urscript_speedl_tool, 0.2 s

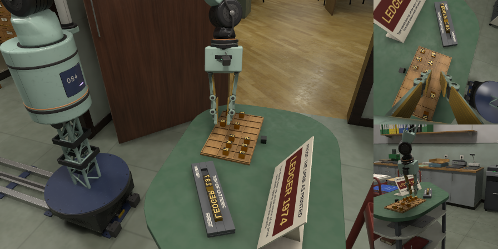R 95 548 829, -4 96 -28, -99 1 16, 30. Camera 647, -3 57 82, 100 6 0

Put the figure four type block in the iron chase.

speedl(in_tool([-0.274, -0.034, -0.040, -0.07, -0.45, 0.37]), a=5)
rq_move(212)
